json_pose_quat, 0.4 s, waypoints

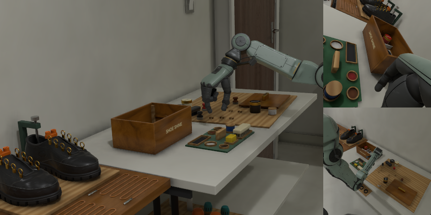R 608 130 80, 0 0 -100, 67 74 0, 23, tips 20 26 148, 20 86 150, 8 52 89, -13 48 80. Base. Camera 85 1625 481, 44 -87 -24, -90 -44 -5
{"arm": {"position": [0.608, 0.130, 0.080], "rotation": [0.002, -0.357, -0.934, 0.000], "gripper": 0.023, "thumb": [0.020, 0.026, 0.148], "index": [0.020, 0.086, 0.150], "middle": [0.008, 0.052, 0.089], "ring": [-0.013, 0.048, 0.080]}, "base": [0.000, 0.000, 0.000]}

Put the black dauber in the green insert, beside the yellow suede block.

{"arm": {"position": [0.699, 0.062, 0.082], "rotation": [0.000, -0.358, -0.934, 0.000], "gripper": 0.024, "middle": [0.007, 0.053, 0.089]}}
